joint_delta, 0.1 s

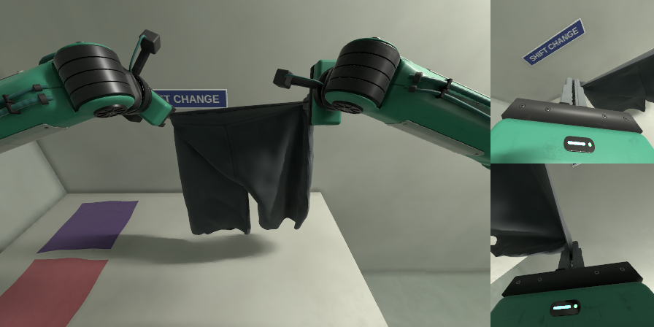R joints 103 40 -69 119 48 -93 -20, 623 -149 1388, 91 1 -40, 40 -1 91, 3. L joints 107 48 -74 121 52 -87 30, 619 194 1382, 91 -1 -41, -26 -78 -57, 3. Torso joints 703. Base. Head 0 31. Camera 146 0 1516, 85 0 -53, 0 -100 0

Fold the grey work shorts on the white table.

R500502501501499500499497 L513504485498504505407497
